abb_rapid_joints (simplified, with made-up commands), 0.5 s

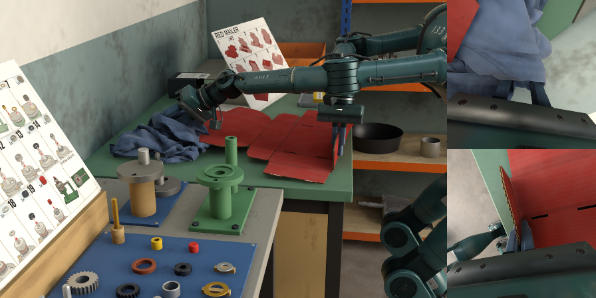R joints 82 -14 -89 79 -100 77 8, 355 219 25, 3 25 -97, 100 -10 1, 3. L joints 86 17 -99 38 55 -30 -2, 813 223 83, 86 3 -52, 38 64 67, 34. Torso joints 286. Base. Camera 309 1572 523, 23 -91 -34, -97 -24 -3
T_ROB_R: MoveAbsJ [82.4,-14.2,-89.2,78.5,-100.2,76.8,8.4], v10, fine, tool0;
T_ROB_R: g_MoveTo 2.7;
T_ROB_L: MoveAbsJ [86.0,17.3,-99.3,38.2,54.5,-30.5,-1.6], v10, fine, tool0;
T_ROB_L: g_MoveTo 33.6;
Set_torso [286.3];
Set_base [0.0,0.0,0.0];

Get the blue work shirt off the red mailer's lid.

T_ROB_R: MoveAbsJ [82.2,-14.0,-89.1,78.8,-100.4,76.4,8.6], v10, fine, tool0;
T_ROB_R: g_MoveTo 0.0;
T_ROB_L: MoveAbsJ [87.1,20.4,-99.7,44.8,51.0,-32.8,3.1], v60, fine, tool0;
T_ROB_L: g_MoveTo 33.8;
